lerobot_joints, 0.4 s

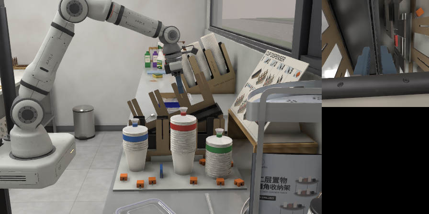R joints -21 22 90 -4 57 20, 615 194 259, 21 1 -98, 5 -100 0, 18. Torso joints 556. Camera 602 -1214 573, -5 96 -26, 100 5 -1
{"j1.pos": -20.6, "j2.pos": 22.3, "j3.pos": 89.8, "j4.pos": -4.3, "j5.pos": 56.6, "j6.pos": 19.9, "grip.pos": 16, "t1.pos": 556.2}

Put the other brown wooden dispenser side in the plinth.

{"j1.pos": -10.3, "j2.pos": 27.6, "j3.pos": 86.0, "j4.pos": -0.7, "j5.pos": 62.2, "j6.pos": 7.8, "grip.pos": 16, "t1.pos": 556.2}
